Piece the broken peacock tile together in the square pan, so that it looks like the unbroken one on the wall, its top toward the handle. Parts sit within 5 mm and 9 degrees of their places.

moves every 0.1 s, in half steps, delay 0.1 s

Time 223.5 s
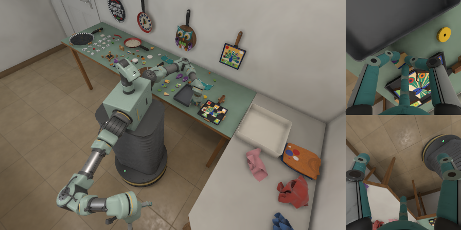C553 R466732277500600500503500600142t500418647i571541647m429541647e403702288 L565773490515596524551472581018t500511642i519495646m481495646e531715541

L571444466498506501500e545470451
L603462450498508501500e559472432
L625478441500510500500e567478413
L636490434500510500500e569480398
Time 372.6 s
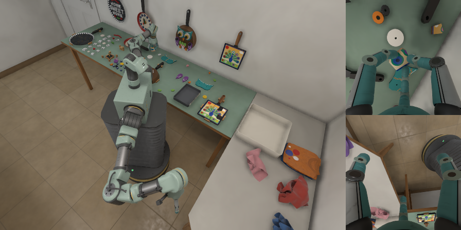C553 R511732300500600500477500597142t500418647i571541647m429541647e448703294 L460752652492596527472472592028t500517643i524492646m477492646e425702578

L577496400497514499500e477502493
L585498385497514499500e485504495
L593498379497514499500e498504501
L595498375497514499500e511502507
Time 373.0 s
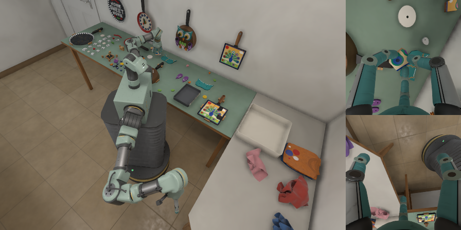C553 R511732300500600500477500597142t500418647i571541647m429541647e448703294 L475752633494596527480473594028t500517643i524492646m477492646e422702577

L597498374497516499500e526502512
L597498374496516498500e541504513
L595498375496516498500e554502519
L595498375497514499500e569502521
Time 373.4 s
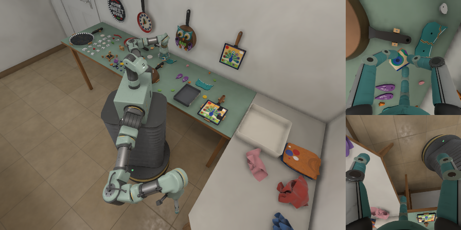C553 R511732300500600500477500597142t500418647i571541647m429541647e448703294 L490752614497596526488473596028t500517643i524492646m477492646e425702578

L595498375497514499500e580502524
L595498375497514499500e596502524
L596498377497516499500
L596498377497516499500
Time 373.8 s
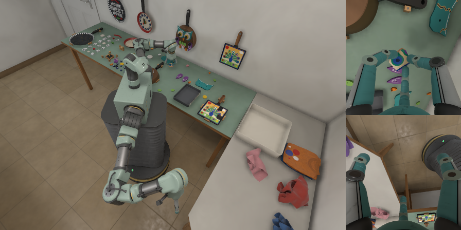C553 R511732300500600500477500597142t500418647i571541647m429541647e448703294 L508752591499597526497474597028t500517643i524492646m477492646e439703583

L595496375497516499500
L595496375497514499500
L595498375497514499500
L595498375499514498500
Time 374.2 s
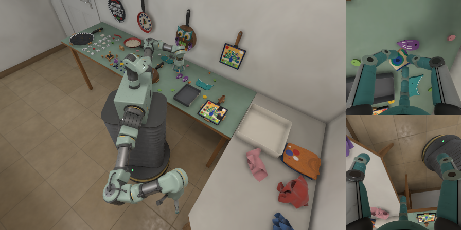C553 R511732300500600500477500597142t500418647i571541647m429541647e448703294 L528752565502597524507476597028t500517643i524492646m477492646e469701584

L593498376499516498500e651492464
L593496376499514498500e651492453
L593496376499514498500e649490440
L595498375499514498500e646496428
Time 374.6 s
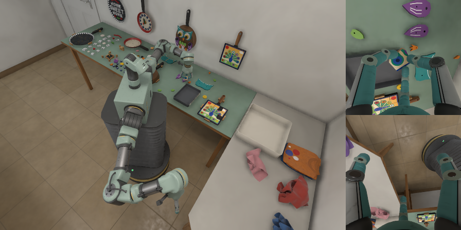C553 R512732300500600500477500597142t500418647i571541647m429541647e448703294 L544752546504597524515476596028t500517643i524492646m477492646e490700579

L596498377499516498500e635496421
L596498377499516498500
L593498376499516498500
L593496376499514498500
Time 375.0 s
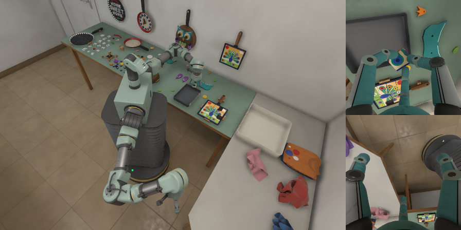C553 R512732300500600500477500597142t500418647i571541647m429541647e448703294 L562752523507597523524476594028t500517643i524492646m477492646e515699565

L593498376499514498500
L594498378499516498500
L594498378499516498500
L594496378499516498500
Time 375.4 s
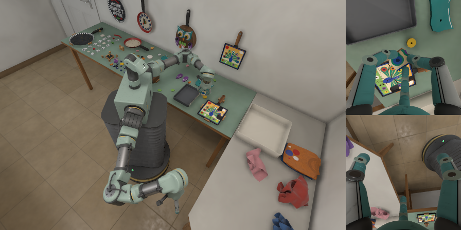C553 R512732299500600500477500597142t500418647i571541647m429541647e448703294 L579752500509597522532476592028t500517643i524492646m477492646e534699545

L594498378500514496500
L594502378500514496500
L592510381501516497500
L580534396501516497500
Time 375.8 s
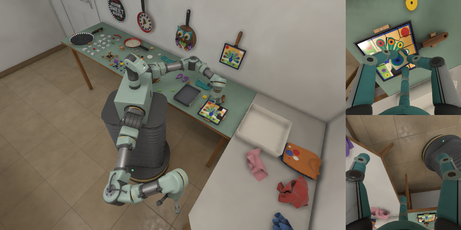C553 R512732299500600500477500597142t500418647i571541647m429541647e448703294 L599753474512597521541476588028t500517643i524492646m477492646e548698513

L564558417501516497500e517532377
L542578449501514497500e507546414
L524578474500512496500e504546449
L508568493e499546479
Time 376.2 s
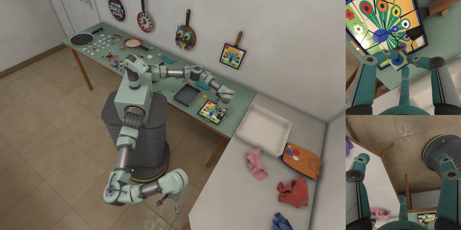C553 R512732299500600500477500597142t500418647i571541647m429541647e448703294 L610761460514597521548475584028t500517643i524492646m477492646e551702497

L500550500499506498500
L499526503
hold
hold
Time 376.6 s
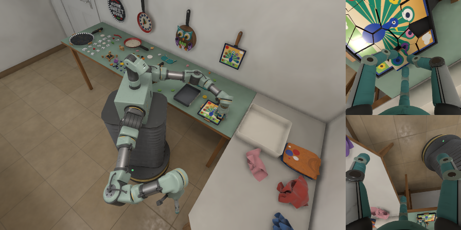C553 R512732300500600500477500597142t500418647i571541647m429541647e448703294 L611772459516597520552474582028t500517643i524492646m477492646e550709495

hold
hold
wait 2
L496496505
L497496507
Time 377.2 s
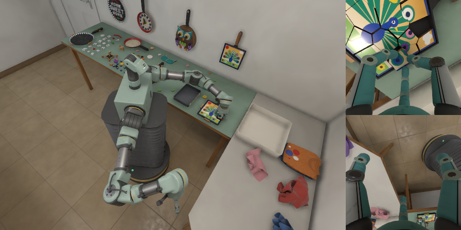C553 R512732299500600500477500597142t500418647i571541647m429541647e448703294 L612772459516597520552474582028t500517643i524492646m477492646e550709495

hold
L498496504
hold
hold
hold
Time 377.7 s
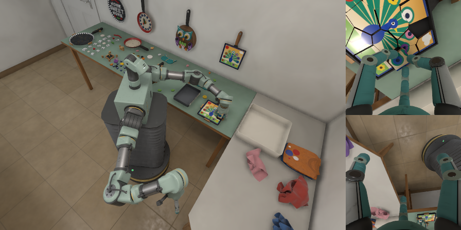C553 R512732299500600500477500597142t500418647i571541647m429541647e448703294 L611772459516597520552474582028t500517643i524492646m477492646e550709496

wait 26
L496498500494500506500
L495498499488500512500
L493500500483500518500
L493502500483502518500
L494504501
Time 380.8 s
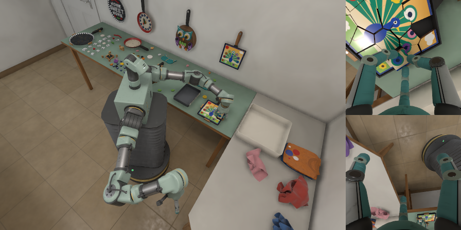C553 R512732299500600500477500597142t500418647i571541647m429541647e448703294 L611772459510598515553482583028t500517643i524492646m477492646e550709495

L496506500
L497506502498500501500
L497504502
L498502504
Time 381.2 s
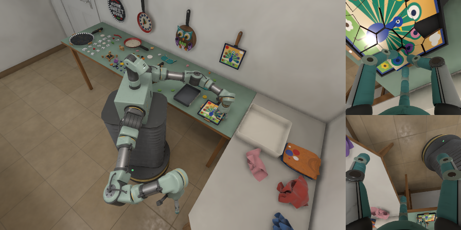C553 R512732299500600500477500597142t500418647i571541647m429541647e448703294 L610774458505599510554489583028t500517643i524492646m477492646e550710495

L500500504
L501498506
hold
hold
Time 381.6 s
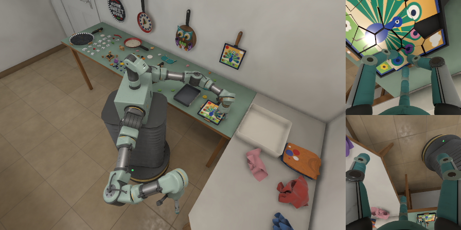C553 R512732299500600500477500597142t500418647i571541647m429541647e448703294 L611774459505599509554490583028t500517643i524492646m477492646e550711494

L498496504502500499500
L497498502506500494500
L495500499510500489500
L492502498512500486500
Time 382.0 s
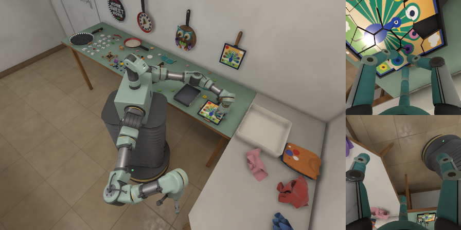C553 R512732299500600500477500597142t500418647i571541647m429541647e448703294 L611774459506599512554487583028t500517643i524492646m477492646e550710494

L492502498511500484500
L493502500510500485500
L493500500507500489500
L494500501506500494500
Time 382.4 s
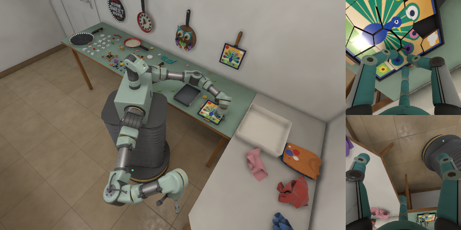C553 R512732299500600500477500597142t500418647i571541647m429541647e448703294 L610775458516597518552476582028t500517643i524492646m477492646e550711496

L494498501
hold
hold
hold
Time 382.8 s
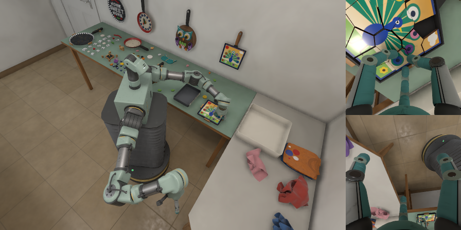C553 R512732299500600500477500597142t500418647i571541647m429541647e448703294 L610775458517596520552473581028t500517643i524492646m477492646e550711497

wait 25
L498496504t500501500i488503495m512503495
L499496505t500507502i494500498m505499498
L500496507t500512503i501496500m498495500
Lt500512504i504494501m496494501
Lt500508502i504493501m496493501
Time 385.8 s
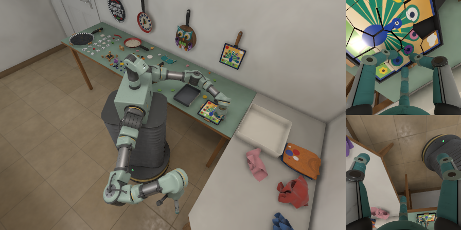C553 R512732299500600500477500597142t500418647i571541647m429541647e448703294 L610775459517596520552473581036t500525645i524490646m476490646e550711497

Li502495501m497495501
L498490501m499497500
L497484502i500497500
L498470501
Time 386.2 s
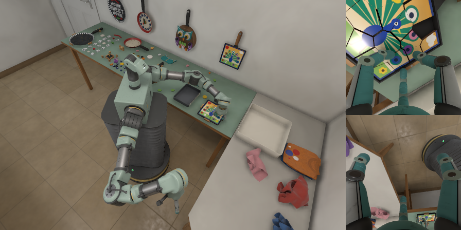C553 R512732299500600500477500597142t500418647i571541647m429541647e448703294 L610774459517596520552473581046t500531646i527485647m473484647e550710497

L498458504i501500500
L499440503i500501500
L497428502
L497422502
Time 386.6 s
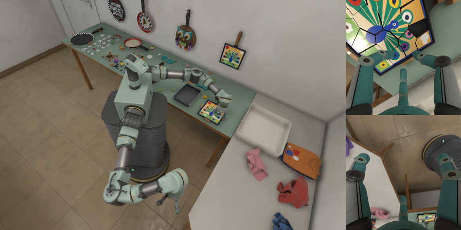C553 R512732299500600500477500597142t500418647i571541647m429541647e448703294 L610765459517596520552473581046t500531646i527485646m473484646e550704498

L496424500
L496436500
L496452498
L495472499
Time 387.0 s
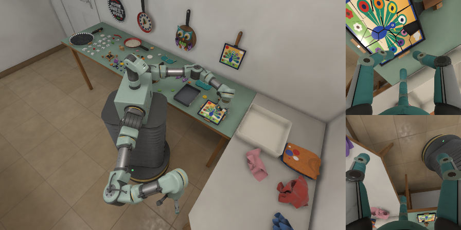C553 R512732299500600500477500597142t500418647i571541647m429541647e448703294 L610754459517596520552473581046t500531646i527485646m473484646e550696498

hold
L497496502
hold
hold
B498503500
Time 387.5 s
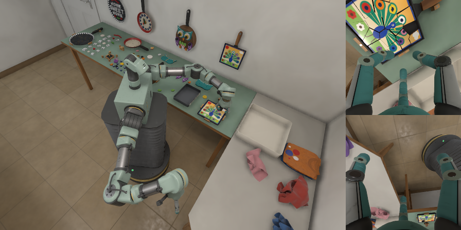C553 R512732299500600500477500597142t500418647i571541647m429541647e448703294 L610752458517596520552473581046t500531646i527485646m473484646e550695498

B491510500
B481522499
B472533499
B465541498
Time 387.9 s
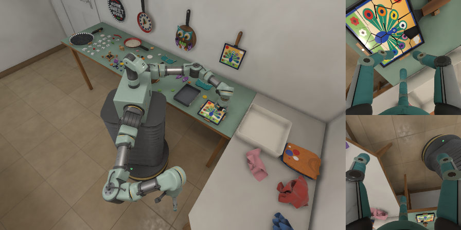C553 R508733304500600501477499597142t500418647i571541647m429541647e445703298 L606753463517596521552473581046t500531646i527485646m473484646e547695502

B461545498
B460546498
B462544499
B467538499
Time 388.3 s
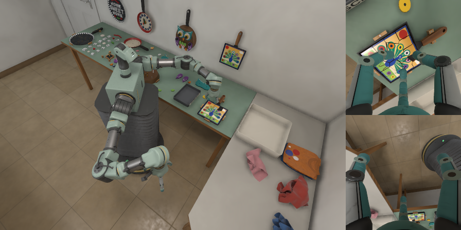C553 R491731326500600500477500597142t500418647i571541647m429541647e430703317 L590752484518596520552474581046t500531646i527485646m473484646e533695521

B475530499
B484519499
hold
hold
